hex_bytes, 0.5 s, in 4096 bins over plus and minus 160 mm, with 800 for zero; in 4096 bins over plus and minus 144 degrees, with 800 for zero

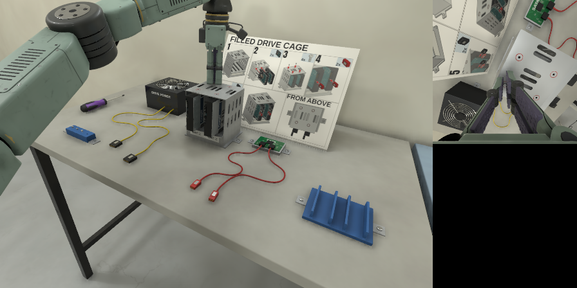R 3 204 731, 0 100 1, -8 1 -100, 5. Base. Camera 368, 2 51 86, 100 -4 0

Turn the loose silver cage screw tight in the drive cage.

7D48547F57FE800B6DF49800800800
